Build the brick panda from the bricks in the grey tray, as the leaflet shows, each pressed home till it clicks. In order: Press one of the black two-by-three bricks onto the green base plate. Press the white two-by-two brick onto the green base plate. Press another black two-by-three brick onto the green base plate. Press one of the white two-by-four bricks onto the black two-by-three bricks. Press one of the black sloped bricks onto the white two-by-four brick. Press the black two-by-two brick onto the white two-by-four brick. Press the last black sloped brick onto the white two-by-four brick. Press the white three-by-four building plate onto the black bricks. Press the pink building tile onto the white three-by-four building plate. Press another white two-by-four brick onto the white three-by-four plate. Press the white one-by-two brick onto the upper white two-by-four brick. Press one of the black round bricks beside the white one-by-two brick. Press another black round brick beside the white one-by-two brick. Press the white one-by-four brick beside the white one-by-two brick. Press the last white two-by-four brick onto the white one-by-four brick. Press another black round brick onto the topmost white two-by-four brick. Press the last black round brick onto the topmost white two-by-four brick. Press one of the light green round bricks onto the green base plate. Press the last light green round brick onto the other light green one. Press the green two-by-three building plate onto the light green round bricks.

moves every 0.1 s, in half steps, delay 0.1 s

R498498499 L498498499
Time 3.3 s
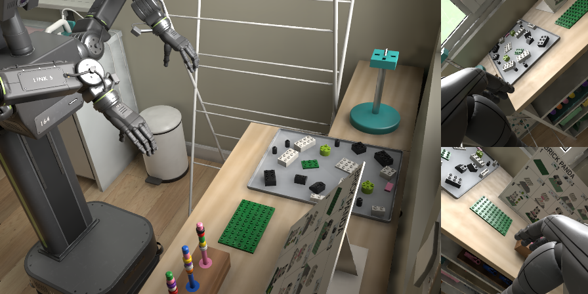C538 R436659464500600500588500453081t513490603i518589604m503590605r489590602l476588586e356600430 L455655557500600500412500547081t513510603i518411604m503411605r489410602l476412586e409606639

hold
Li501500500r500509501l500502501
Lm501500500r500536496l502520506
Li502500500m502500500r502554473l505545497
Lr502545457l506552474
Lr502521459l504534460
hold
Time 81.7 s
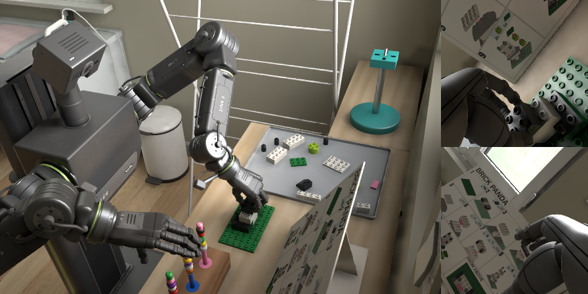C538 R467643367534594501594466502081t513490603i518589604m503590605r489590602l476588586e367645350 L503699445505598519410496544026t512482604i520444605m501444604r492464547l482465543e488620515

Lt500501500i501499500m498499500
L499502504t500501500i501498500m499498500
Lt500501500i500498500m499498500
L497496501500500500500t500504500i500494500m500494500r500500501l500500501
L499486502t501507500i499491500m502490500r500503503l501502502e494490500
L499474502t501504500m503492500r500502505l500502504
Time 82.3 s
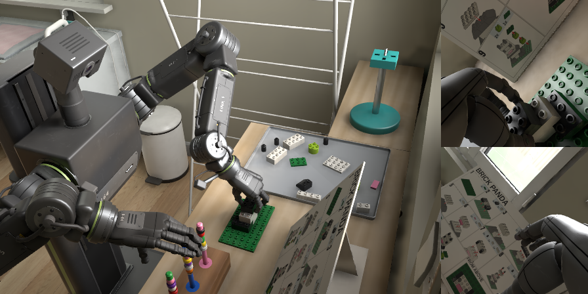C538 R468643367534594501594466502081t513490603i518589604m503590605r489590602l476588586e367645350 L503700446505598520410496544033t512486604i521440605m498441605r492464547l482465543e488620515

L499458502t501501500m505495500r500501503l500501503
L499448502r500500502l500500502
L499458504m503500500r500500502l500500501
Lm502500500l500500501
Lr500500502l500500501
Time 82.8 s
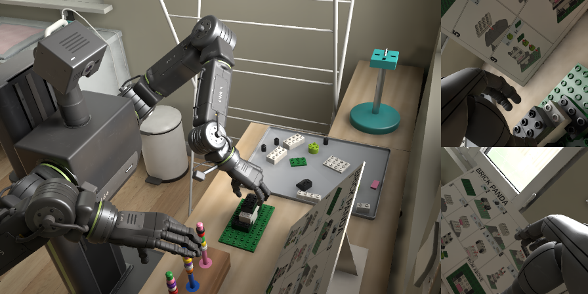C538 R468643367534594501594466502081t513490603i518589604m503590605r489590602l476588586e367645350 L503692446505598520410496544044t513489604i520433605m504433605r492467552l482467547e486616517

L499498502r500500502l501500501
Ll501500501
hold
Lt500502501i499497501m500504499l500500501
Lt500508501i497489501m499515491
Lt500516500i495483500m499526476r500500501
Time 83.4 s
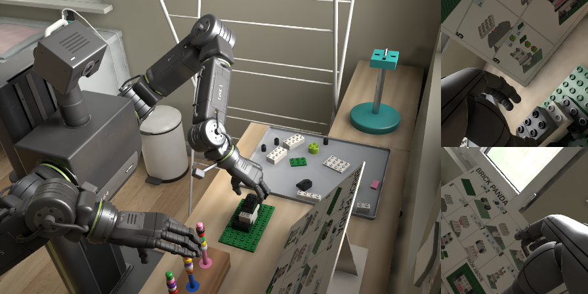C538 R468643367534594501594466502081t513490603i518589604m503590605r489590602l476588586e367645350 L503691446505598520410496544045t513490605i519431606m505435604r492467555l482467549e486616517

Lt500518498i495483498m500526464
Lt500514498i495489498m501514469l500500501
Lm501505481
Li499498499
Lm500501497
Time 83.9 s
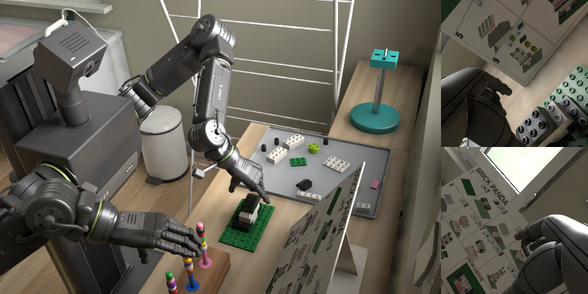C538 R468643367534594501594466502081t513490603i518589604m503590605r489590602l476588586e367645350 L503691446505598520410496544061t513510603i513411604m505463565r492467556l482467550e486616517

hold
L501496503500502500500t500496501i500508501
L504488506500508500500t500491502i500514502
L511480510501516498500t500488501i500516501
L519480517501528498500t500487500i500507500
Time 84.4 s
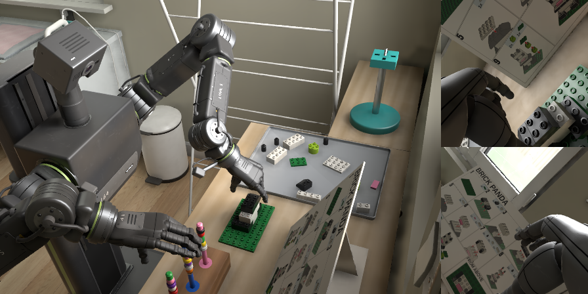C538 R468643367534594501594466502081t513490603i518589604m503590605r489590602l476588586e367645350 L504690446505598520411495546050t513505605i513421605m505463563r492467556l482467550e486616518

L526482522503538497500t500490500i500505500e504508554
L531488526503546497500t500495500i500508500m500500499e506514561
L533492526503548497500t500501500i500502500m500500499e505518563
L533494526501548496500t500496500i500505500
L533496528501548496500t500498500i500497500m500500501
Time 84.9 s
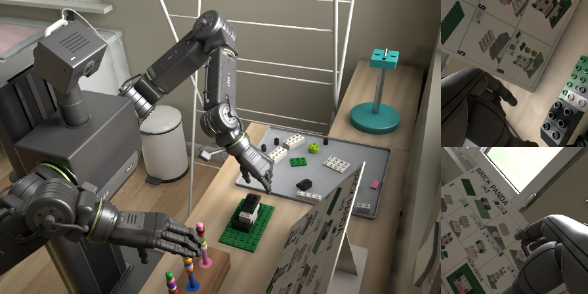C538 R468643367534594501594466502081t513490603i518589604m503590605r489590602l476588586e367645350 L510687450513597519428496570035t513495605i513431605m505463562r492467556l482467550e486618529

L533498528501548496500m500500501
L533500528501548496500
L535502527500548494500
L535502527500548494500e502532549
L533504528500548494500
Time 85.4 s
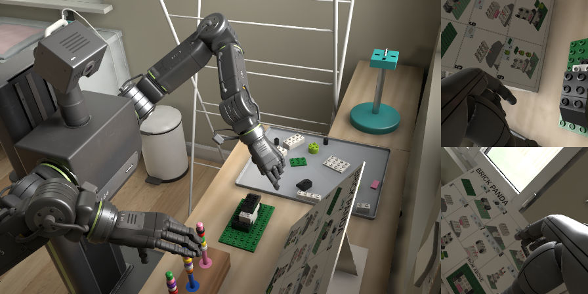C538 R468643367534594501594466502081t513490603i518589604m503590605r489590602l476588586e367645350 L518687455522597514457497590033t513492605i513429605m505463563r492467556l482467550e488625542

L533504528499548496500
L533506528499548496500
L535506527499550496500
L534508529499550496500
L533508528499550496500
